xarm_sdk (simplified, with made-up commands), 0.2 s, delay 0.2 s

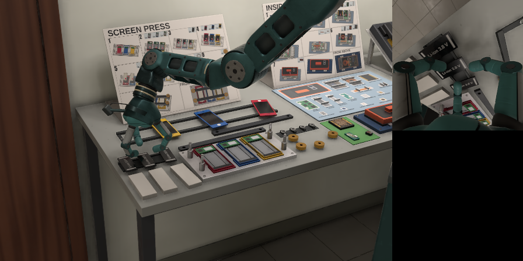R 560 -8 887, 0 0 -100, -17 -98 0, 48, tips 0 -32 136, 28 16 136, -28 16 137. Base. Camera -89 1045 1596, 38 -80 -46, -90 -43 1
arm.set_servo_cartesian([560.2, -8.2, 887.4, -179.9, 0.0, -10.1])
arm.set_gripper_position(275)
arm.move_thumb(0.0, -32.4, 136.3)
arm.move_index(27.6, 15.9, 136.4)
arm.move_middle(-28.1, 16.2, 136.7)
base.move(0.0, 0.0, 0.0)

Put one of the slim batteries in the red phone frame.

arm.set_servo_cartesian([560.0, -8.2, 870.1, -179.9, 0.0, -10.6])
arm.set_gripper_position(280)
arm.move_thumb(0.0, -32.2, 136.6)
arm.move_index(27.7, 16.2, 136.2)
arm.move_middle(-28.6, 15.9, 136.8)
base.move(-0.1, 0.0, 0.0)
